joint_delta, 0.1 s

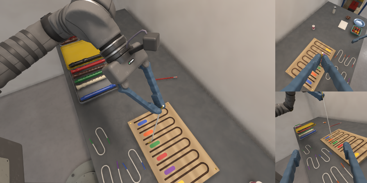R joints -19 36 35 137 -96 90 -63, 347 -235 205, 38 88 -27, 89 -43 -14, 124. L joints 88 36 -62 112 -115 88 -14, 517 -5 339, 29 -62 -73, -91 -42 0, 2. Camera 399 -133 667, 24 50 -83, 88 -47 -2

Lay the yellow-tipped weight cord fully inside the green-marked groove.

L484491490451515482438498
